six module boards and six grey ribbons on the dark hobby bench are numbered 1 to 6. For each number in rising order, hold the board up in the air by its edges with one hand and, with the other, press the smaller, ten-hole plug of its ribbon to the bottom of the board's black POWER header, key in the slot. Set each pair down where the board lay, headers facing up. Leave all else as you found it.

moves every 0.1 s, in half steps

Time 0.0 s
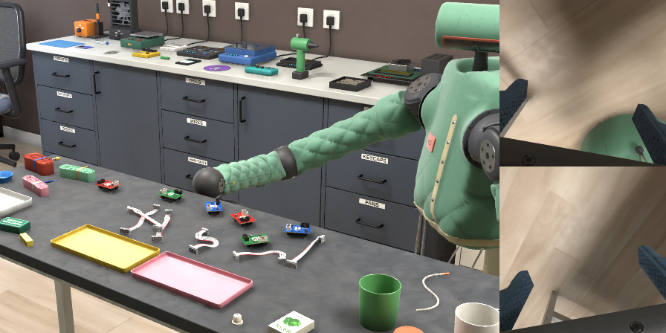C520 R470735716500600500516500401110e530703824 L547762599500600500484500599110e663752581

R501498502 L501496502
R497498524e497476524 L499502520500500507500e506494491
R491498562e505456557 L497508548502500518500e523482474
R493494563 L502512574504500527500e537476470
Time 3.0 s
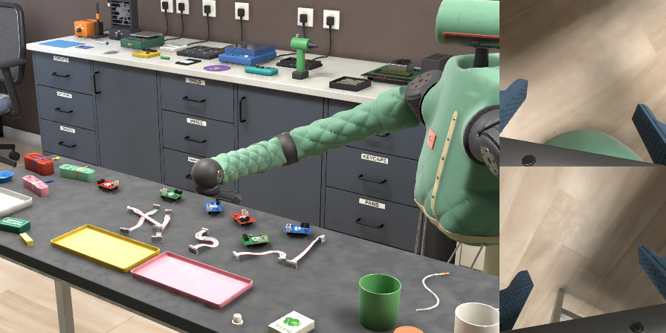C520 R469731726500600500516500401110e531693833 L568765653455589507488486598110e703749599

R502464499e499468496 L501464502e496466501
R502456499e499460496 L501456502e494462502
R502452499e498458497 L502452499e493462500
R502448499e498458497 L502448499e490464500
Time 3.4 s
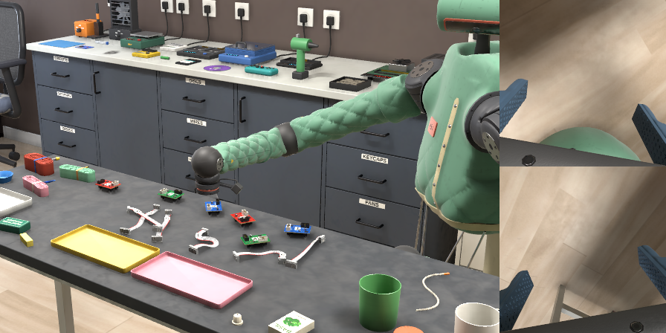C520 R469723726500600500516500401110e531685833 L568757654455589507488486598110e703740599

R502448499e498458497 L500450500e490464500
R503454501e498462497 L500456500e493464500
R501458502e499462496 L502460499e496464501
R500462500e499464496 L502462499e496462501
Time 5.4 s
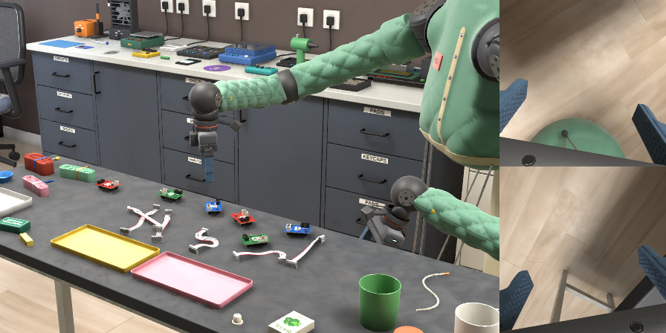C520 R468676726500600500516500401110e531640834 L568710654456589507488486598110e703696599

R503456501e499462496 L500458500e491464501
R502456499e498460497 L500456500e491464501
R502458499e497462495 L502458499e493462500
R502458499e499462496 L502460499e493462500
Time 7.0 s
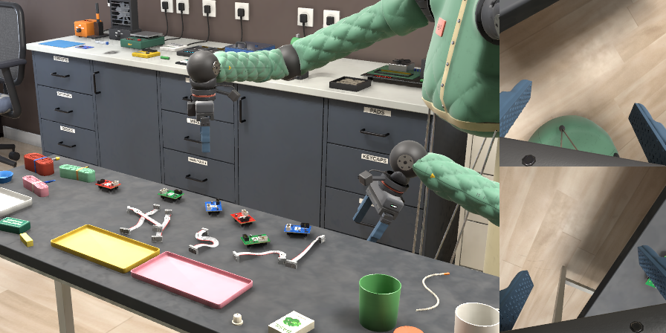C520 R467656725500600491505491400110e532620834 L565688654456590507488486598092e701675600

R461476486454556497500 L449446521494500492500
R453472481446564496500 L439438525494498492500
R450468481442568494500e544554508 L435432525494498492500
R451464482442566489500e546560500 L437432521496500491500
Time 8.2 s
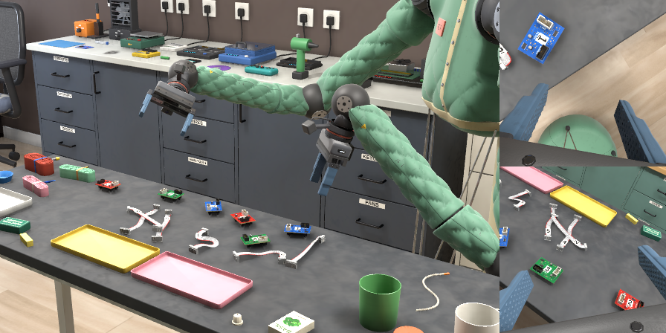C520 R440639716480542411411455499110e553650828 L538660653468595499485496599070e639683597

hold
R512502504 L501500497
hold
hold
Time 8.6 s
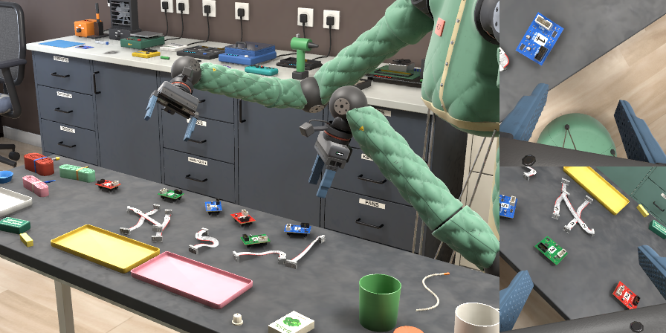C520 R443641717481553418417446485110e552646832 L538661653469595500485495599070e639683597

L505508514503500505500
L507520532504502509500
L511522541505502511500
L510518539504502509500
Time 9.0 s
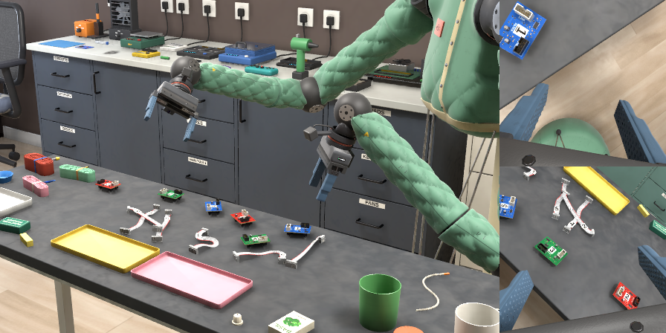C520 R443641716481554418417446484110e552646832 L538664659464593503486492599070e644684600

R504494502 L507510524503500505500
hold
L502500499
hold
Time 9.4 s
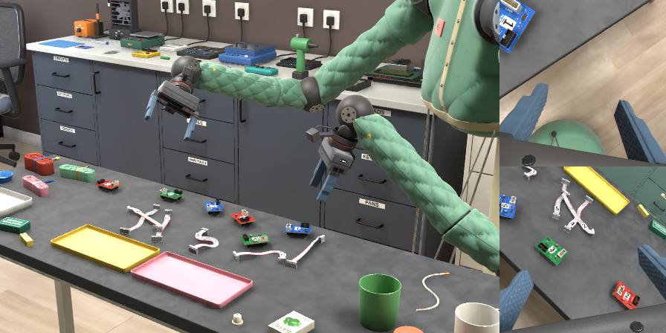C520 R443641717481553418417446484110e552646832 L539666662462593504487490599070e646685601

hold
hold
L504496499
hold
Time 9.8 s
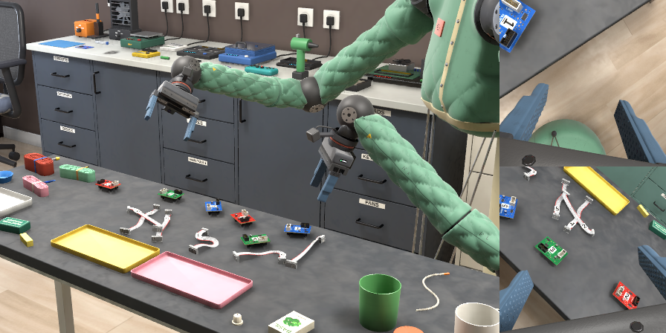C520 R443641717481553418417446484110e552646832 L539666662462593504487490599070e647685601

hold
hold
R503492498 L502494496
R503482498e495484493 L502482496e496484498
R502466499e495468493 L502468499e497466499
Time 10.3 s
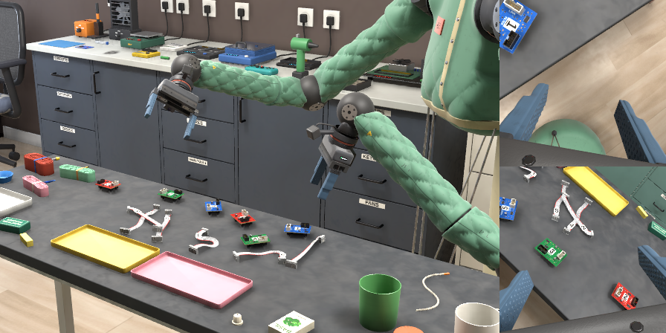C520 R443639716481554418417446484110e552644833 L539664662462593504487490599070e646684601

R503452501e494458492 L503454501e493458500
R504444499e493456493 L503446501e487458502
R503446498e492456491 L502448499e488458504
R501454497e493458493 L501456497e494460502
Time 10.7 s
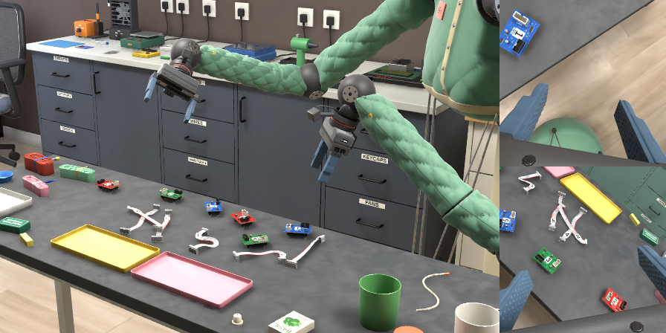C520 R443628717481554418417446484110e552635833 L539653662462593504487490599070e646674601

R502456499e494460492 L501458497e496460501
R502456499e494460492 L502458499e496460501
R503458498e494460492 L504458499e496458501
R503464498e497462492 L503464498e502458499
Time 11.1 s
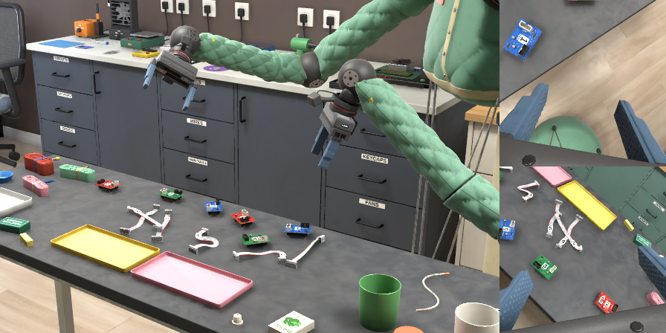C520 R443619717481554418417446484110e552625833 L539644662462593504487490599070e646665601

R503476498e499474491 L502478499e503468498
L502492499e500486500
Le494502502
R502498499
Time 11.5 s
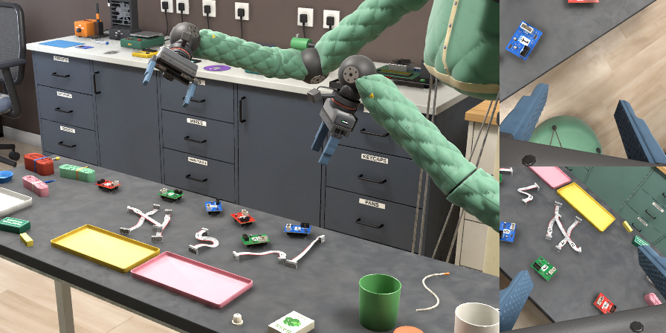C520 R443617716481554418417446484110e552622832 L539643662462593504487490599070e647661601

hold
hold
Le488492482
Le475478449
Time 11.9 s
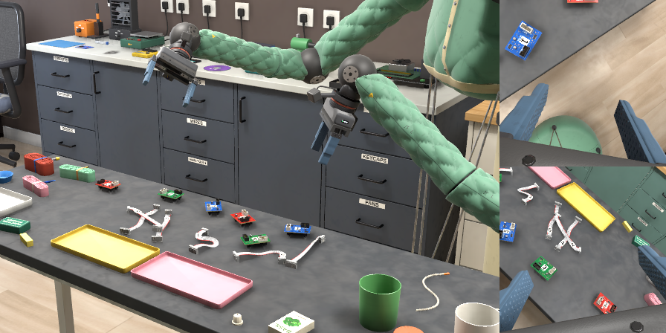C520 R443617717481553418417446484110e552622833 L539642662462593504487490599070e646660599

Le466466429
Le460460423
Le459458426
L503498501500502500500e460456431
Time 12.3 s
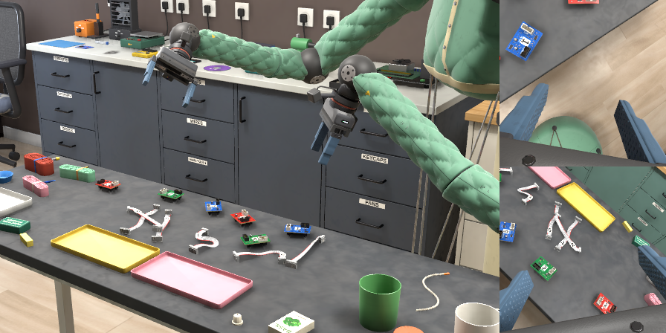C520 R443617716481554418417446484110e552622832 L539643662462593504487491599070e639652583

L503496501e459454433
Le457452435
Le458450439
Le459450443
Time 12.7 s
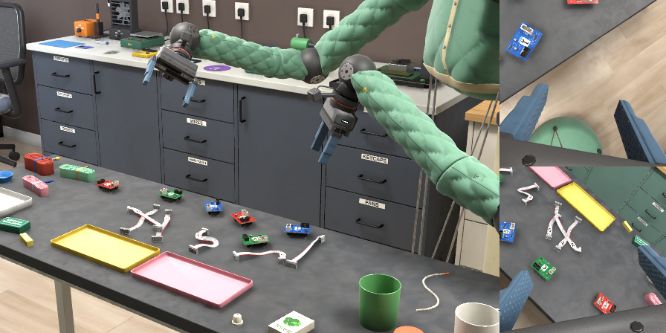C520 R443617717481554418417446484110e552622833 L539642662462592504487491599070e631641569

Le459448448
Le457448452
Le458446453
Le458446456
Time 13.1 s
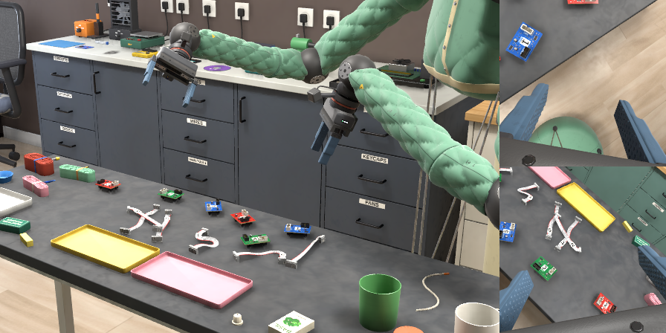C520 R443617716481554418417446484110e552622833 L539642662462592504487491599070e623630558

Le465452463
Le480476482
L504498499
hold
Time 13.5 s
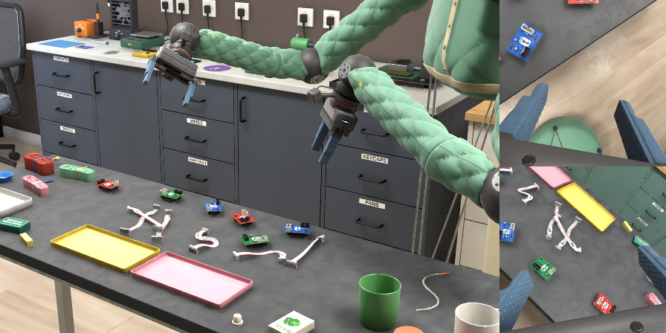C520 R443617716481554418417446484110e552622833 L539642662462592504487491599070e618623553

L503498501
hold
R504500495499500498460 L501500497502496499503
R516512474490500490460 L493514483505478494500
R533526448479500480460 L485530467511458488500
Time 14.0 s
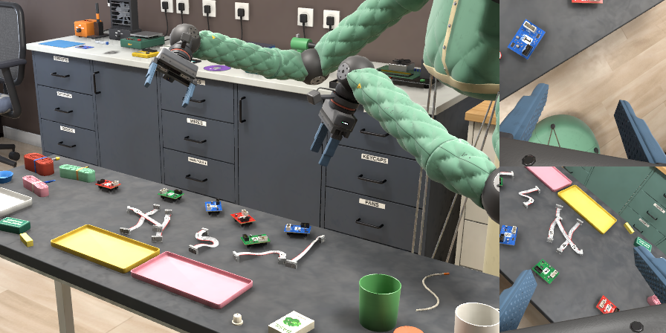C520 R443618715482553417416447485102e553624831 L539643661463593504484490598070e620624553

R543540429469500473465 L478544454515444480500
R547546417465500466500 L474550445517434476500e521526517
R550548414463500464500 L473552446516430477500e518528522
R550546414462500466500 L473552446511428478500
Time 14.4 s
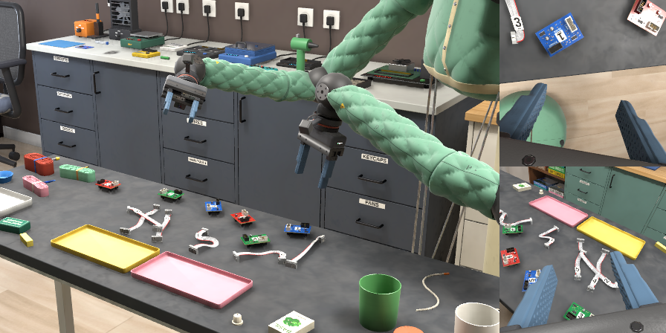C520 R452627699492535407406465495057e560637818 L533653650477597501441485579073e625630557

R550548414462500466500 L474552445509426477500
R548546418465502466500e550566403 L473550446505428479500
R542538430468502471500 L477544455502438482500
R534532443473500475500 L482536464501448484500
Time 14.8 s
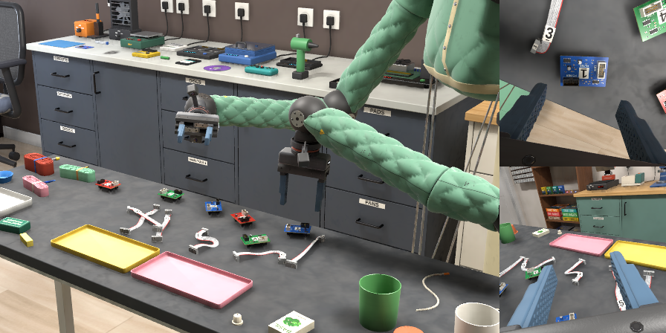C520 R464639679497507400400493502057e572651800 L526666637496600500405496531073e628638565

R518516470485500486500 L491518480500470490500
R507504493495500496500
L501496502498500501500
hold
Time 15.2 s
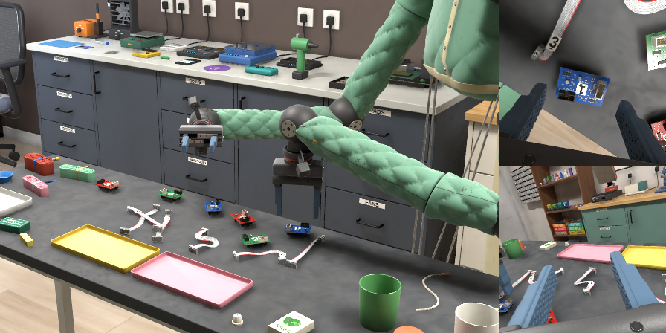C520 R466642675498500400400500502057e575654795 L525669635500600500402500518073e628640567

hold
hold
L499496503
L499496506
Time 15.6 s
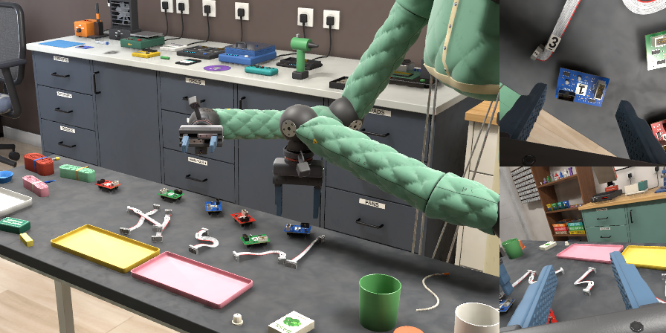C520 R466641675498500400400500502057e575654795 L525669635500600500402500518073e628640567

hold
R502498503
hold
hold
L503516501
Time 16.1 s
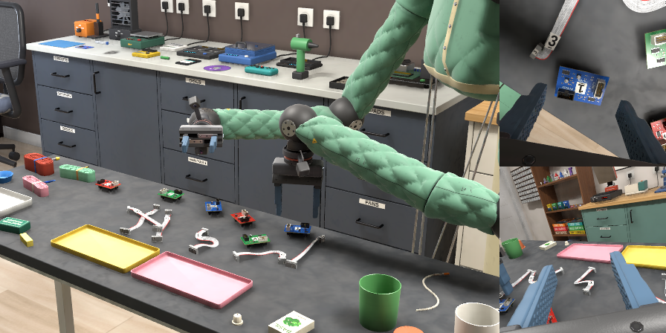C520 R466642675498500400400500502057e575654795 L525669635500600500402500518073e628640567

L504536502e504502502
L504544502
L504540502
L504526502
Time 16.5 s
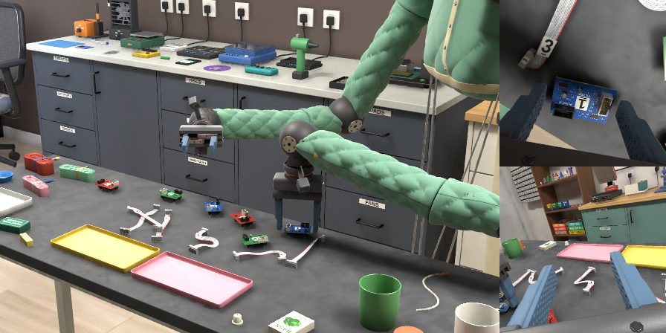C520 R466642675498500400400500502057e575654795 L526679635500600500402500518073e631640568

L503506501500500500460
L501496502500500500460
L501496502500500500460
L501496502498500501490
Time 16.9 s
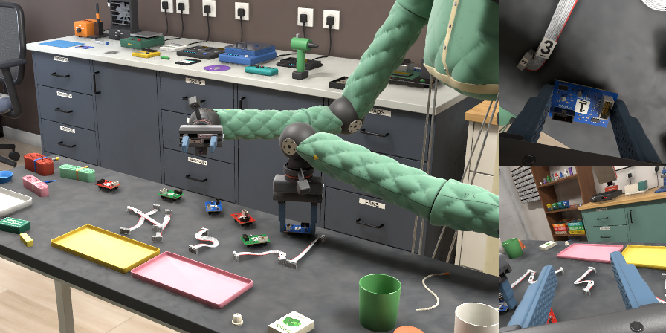C520 R466642675498500400400500502057e575654795 L525679635500600500402500518059e631641568

L501492502498500501490
L502470503500500500490
L498448504500502500500
L484430509500514500500e453482491
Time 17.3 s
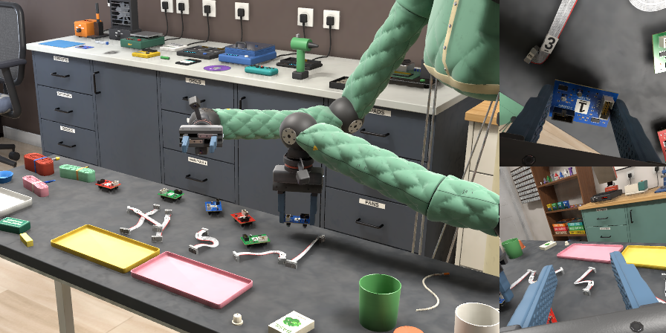C520 R466642675498500400400500502057e575654795 L525672635500600500402500520059e629640567

L468422517500526500500e419454471
L446420527500542500500e395446478
L429424534502554499500e387456502
R501496504 L422424539502560499500
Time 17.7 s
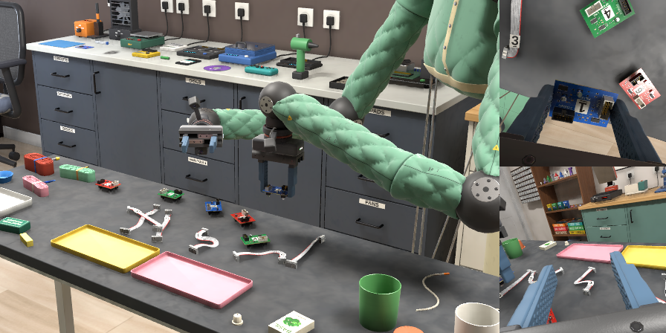C520 R466642675498500400400500502057e575654795 L512655641500600500415500552059e610630564

L423426540500560500500
L424430538501560502500
R504496502 L421440537501558502500
L410460542501560502500
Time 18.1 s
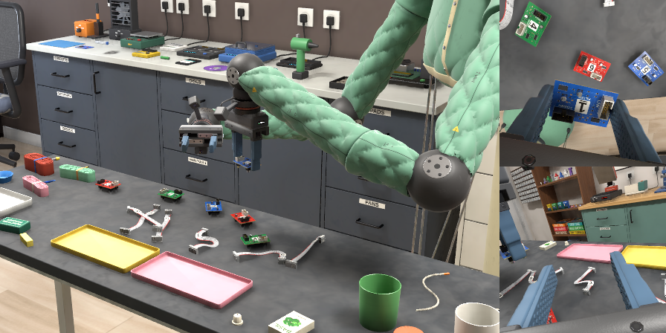C520 R466641675498500400400500502057e575654795 L493642649500600500447500585059e588621568

R503498501 L406484547500560500500
L404496547499560503500
L404498547499558503500
L421498547499548503500
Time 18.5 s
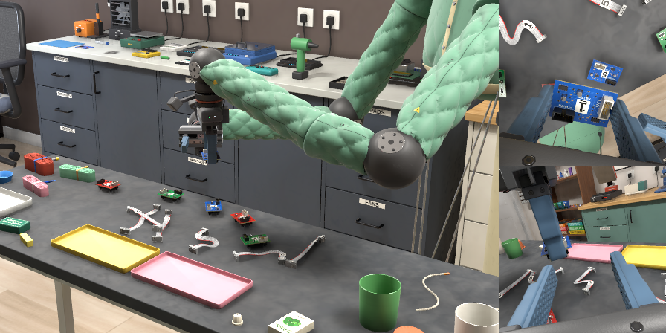C520 R466642675498500400400500502057e575654795 L472642659500600500488500599059e569613578

L439498549501538502500
L469498550501522502500
L492498549
L504498551e476500536
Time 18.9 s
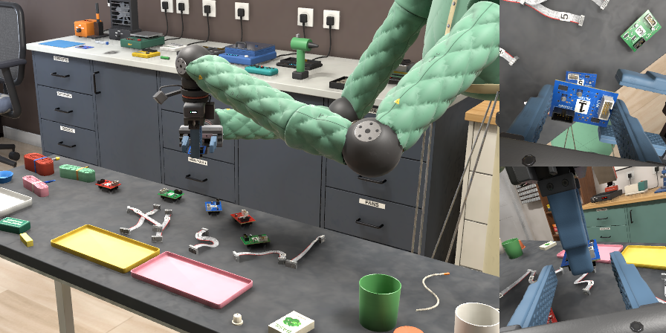C520 R466642675498500400400500502057e576654796 L466642670500600501502499600059e560611587

L504498548
L503498544
L503498537
L503496522
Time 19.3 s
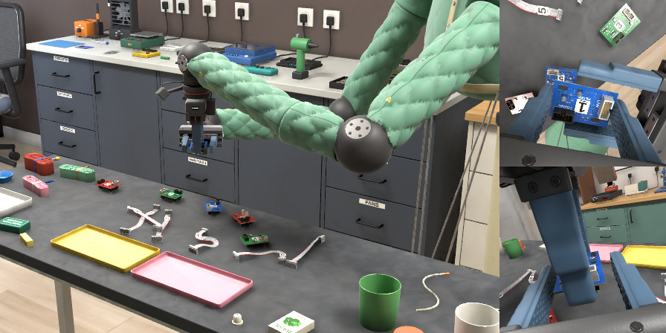C520 R466642675498500400400500502057e575654795 L466642679500600501502499600059e556611593

L503496508
hold
hold
hold
hold
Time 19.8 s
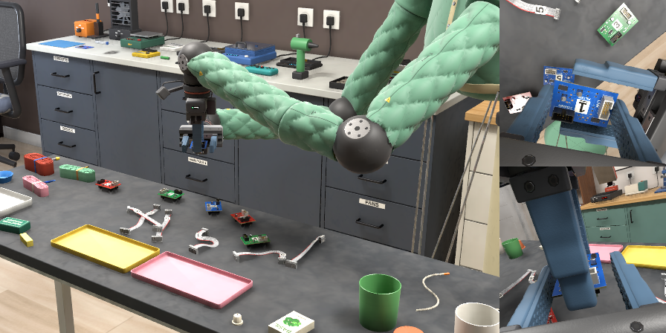C520 R466642675498500400400500502057e575654795 L466642679500600501502499600059e556611593

hold
L503498498
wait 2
L503496501
hold
R503496501500500500460
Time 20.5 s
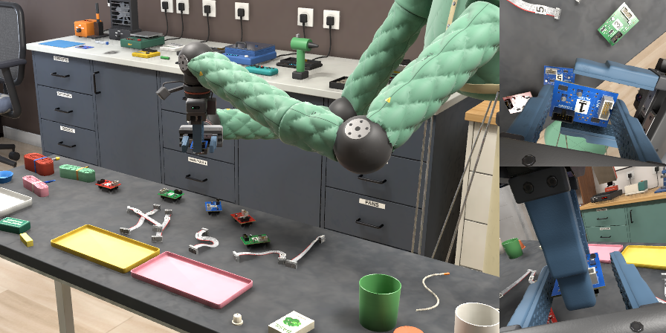C520 R466642675498500400400500502057e575654795 L466642679500600501502499600059e556611593

R503496501500500500460
R502496499500500500460
R502498499500500500460
R500498500500500500490
R500498500500500500490
R500496500500500500490 L504496499500500500513
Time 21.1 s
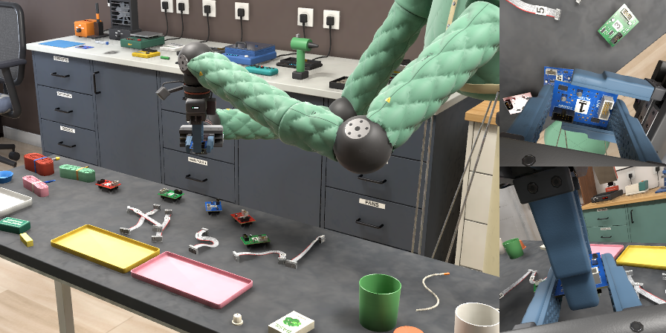C520 R466642675498500400400500502039e575654795 L466642679499600501502499600059e556611593

hold
hold
hold
L502484499
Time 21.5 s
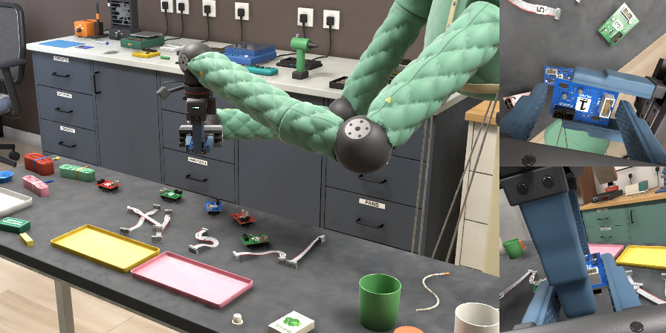C520 R466641675498500400400500502039e575654795 L466642679499600501502499600072e556611593

L503462498e483478500
L505452479500492500460e482456474
L508462448500478500460e495450447
L512474422500464500460e515470441
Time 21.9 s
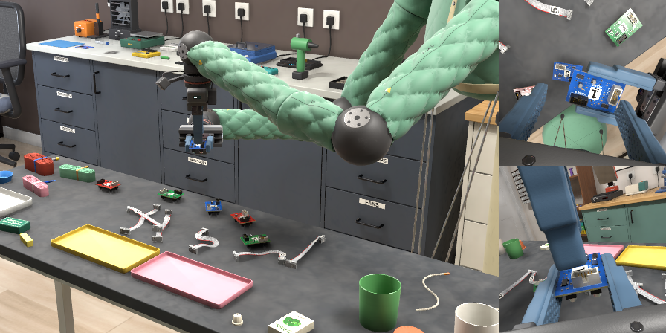C520 R466641675498500400400500502039e575654795 L467634674499600500494500600071e555604586

L516492407500456500460e534496447
L514518410498454501480
L512550422498452501500
L510574437498452501500
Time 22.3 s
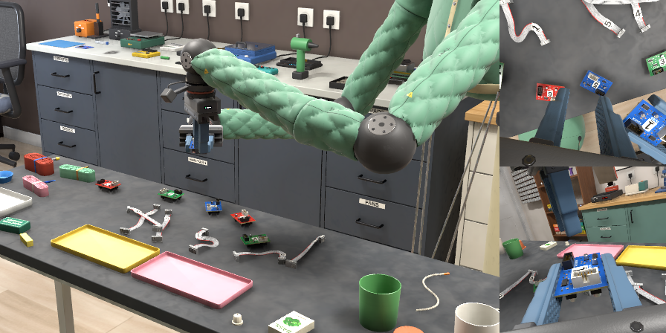C520 R466641675498500400400500502039e575654796 L469638655499600499460500592029e565606575

L509586443499452503500
R501498502 L508588448499452503500
L509590450499452503500
L507582454499456503500e532532500
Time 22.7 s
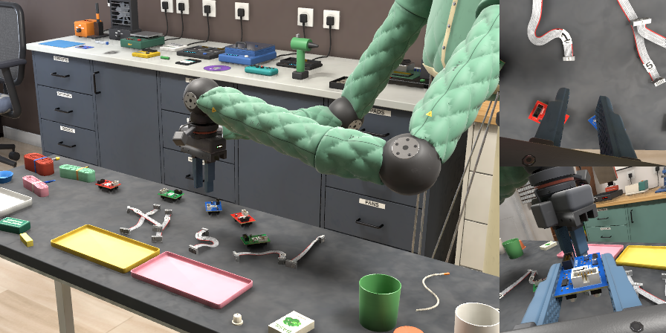C520 R466642675498500400400500502039e575654795 L471659643498600498429499571029e576616572

L508572458498462501500
L505548472498474501500
L503520491
hold
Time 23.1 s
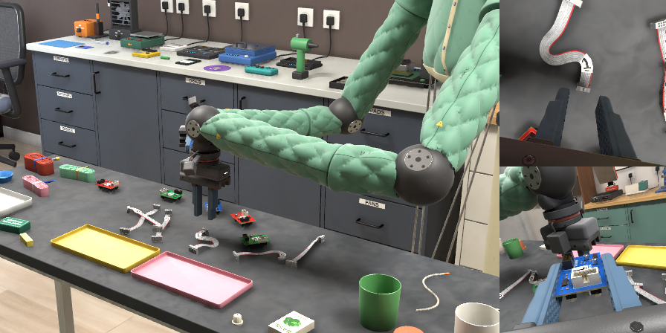C520 R466642675498500400400500502039e575654795 L472670636498600497417499555029e581620572

hold
hold
L503496501
hold
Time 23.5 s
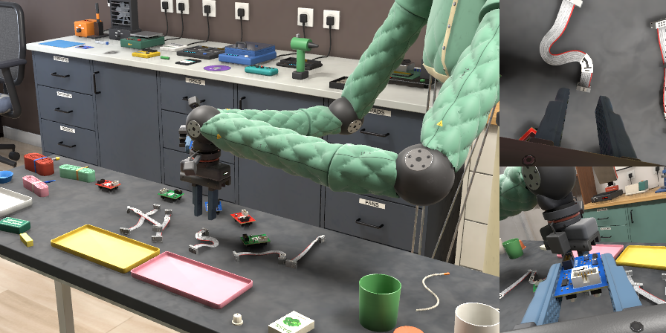C520 R466642675498500400400500502039e575654795 L472670636497600497417499555029e581619572

L502496503
hold
hold
hold
L500514500
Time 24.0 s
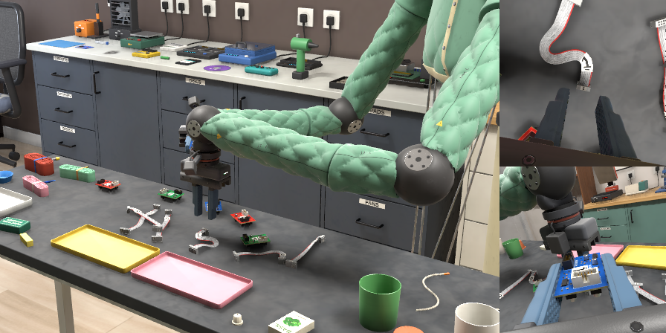C520 R466642675498500400400500502039e575654795 L472670636497600497417499555029e581620572

L500532500500502500500
L501538502499504498500
L501534502
L501520502
